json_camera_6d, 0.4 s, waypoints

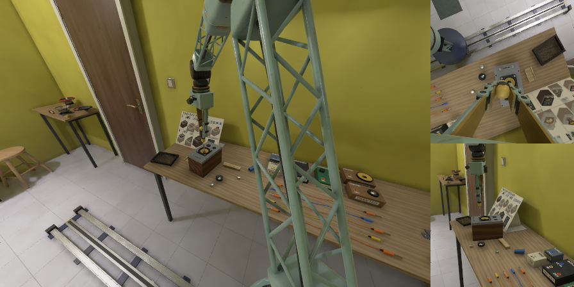R -72 -68 866, 0 84 54, -55 -45 70, 31. Base. Head -24 32. Camera 722, 0 -84 -54
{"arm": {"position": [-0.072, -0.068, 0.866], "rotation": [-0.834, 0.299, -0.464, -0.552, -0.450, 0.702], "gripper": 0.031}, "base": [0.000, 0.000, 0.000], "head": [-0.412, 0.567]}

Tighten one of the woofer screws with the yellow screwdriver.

{"arm": {"position": [-0.071, -0.066, 0.868], "rotation": [-0.999, -0.026, 0.048, 0.054, -0.538, 0.841], "gripper": 0.022}, "base": [0.000, 0.000, 0.000], "head": [-0.412, 0.567]}
